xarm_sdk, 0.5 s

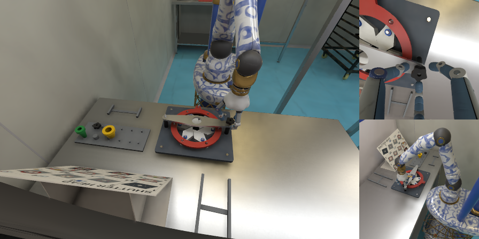R 435 60 121, 0 0 -100, 27 96 0, 48, tips 0 -32 146, 28 16 147, -28 16 146. Base. Camera 920 -62 620, -67 -12 -73, -17 99 -1
arm.set_servo_cartesian([435.3, 60.1, 120.8, -180.0, 0.2, 164.3])
arm.set_gripper_position(286)
arm.move_thumb(0.0, -31.9, 146.4)
arm.move_index(27.8, 15.9, 146.5)
arm.move_middle(-27.8, 15.6, 146.5)
base.move(0.0, 0.0, 0.0)

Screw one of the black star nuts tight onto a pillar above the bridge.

arm.set_servo_cartesian([435.2, 60.0, 120.8, -179.9, -0.1, 231.3])
arm.move_index(27.9, 16.0, 146.5)
arm.move_middle(-27.6, 15.6, 146.4)
base.move(0.0, 0.1, 0.0)
